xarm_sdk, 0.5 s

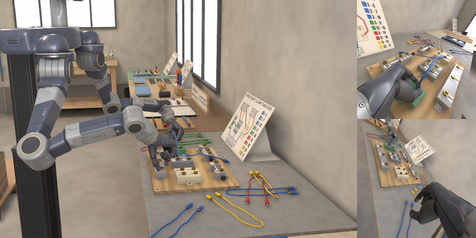R 439 -241 1043, 8 11 -99, 58 80 14, 13, tips 15 27 125, 15 66 125, 6 44 74, -10 40 66, -21 39 60. L 422 358 933, -26 -67 -69, -95 31 5, 1, tips 14 -35 124, 16 -58 125, 6 -45 63, -10 -43 56, -22 -42 51. Base. Camera 577 -1503 1524, -6 97 -25, 100 6 -1
right.set_servo_cartesian([439.0, -241.5, 1042.6, 171.9, 0.0, 144.1])
right.set_gripper_position(118)
right.move_thumb(14.6, 26.7, 124.6)
right.move_index(15.1, 66.2, 125.1)
right.move_middle(6.1, 43.9, 74.5)
right.move_ring(-9.9, 39.9, 66.3)
right.move_little(-21.3, 39.0, 59.6)
left.set_servo_cartesian([422.3, 357.6, 932.6, 175.9, -46.0, -105.4])
left.set_gripper_position(13)
left.move_thumb(13.8, -35.1, 123.8)
left.move_index(16.0, -58.3, 125.3)
left.move_middle(6.4, -45.0, 62.8)
left.move_ring(-10.5, -43.3, 55.5)
left.move_little(-22.1, -42.0, 50.6)
base.move(0.0, 0.0, 0.0)

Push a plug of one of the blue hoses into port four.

right.set_servo_cartesian([439.2, -240.7, 1042.8, 171.9, 0.0, 144.1])
right.set_gripper_position(120)
right.move_thumb(14.4, 26.9, 124.5)
right.move_index(14.8, 67.2, 125.4)
right.move_middle(6.0, 43.8, 74.5)
right.move_ring(-10.0, 39.8, 66.3)
right.move_little(-20.5, 39.0, 59.7)
left.set_servo_cartesian([421.3, 355.1, 945.3, 177.9, -23.9, -106.5])
left.set_gripper_position(66)
left.move_thumb(14.5, -30.8, 124.1)
left.move_index(16.4, -62.2, 125.6)
left.move_middle(6.4, -44.9, 62.9)
left.move_ring(-10.2, -43.0, 55.5)
left.move_little(-21.7, -42.0, 50.5)
base.move(-0.1, 0.0, 0.0)
